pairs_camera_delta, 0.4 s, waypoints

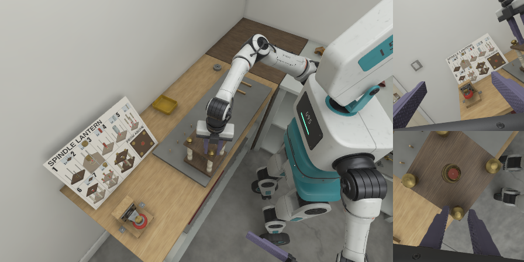R 63 80 920, -2 57 82, 99 11 -6, 38. L 124 338 618, -83 -42 37, 53 -37 76, 128. Base. Camera 1012, 2 -58 -82

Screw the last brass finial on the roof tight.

R: position x=+21 y=-49 z=-42 rotation rx=+6.8 ry=-8.6 rz=-11.9 | L: position x=+0 y=+0 z=+0 | base forward=+0 left=+0 turn_left=+0.0
